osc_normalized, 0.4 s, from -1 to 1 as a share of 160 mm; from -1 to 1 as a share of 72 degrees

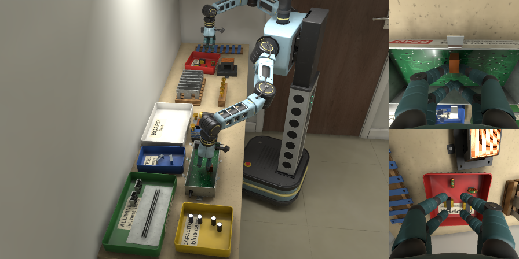R 497 -59 129, -1 4 -100, -21 98 4, 22, tips 19 -19 131, 19 19 131, -19 18 131, -19 -19 131. L 115 785 40, 13 5 -99, -34 94 0, 8, tips 19 12 129, 19 -12 130, -19 -4 130, -19 5 130. Base. Camera -364 1672 1069, 39 -67 -64, -88 -47 -5

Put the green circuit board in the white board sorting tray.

[0.000, 0.000, 0.000, 0.000, 0.000, 0.000, 0.60, 0.000, 0.000, 0.000, 0.000, 0.000, 0.000, 0.000, 0.000, 0.000, 0.000, 0.000, 0.000, -0.001, 0.001, 0.033, 0.000, 0.000, 0.000, 1.00, 0.000, 0.000, 0.000, 0.000, 0.000, 0.000, 0.000, 0.000, 0.000, 0.000, 0.000, 0.000, 0.000, 0.000, 0.000]
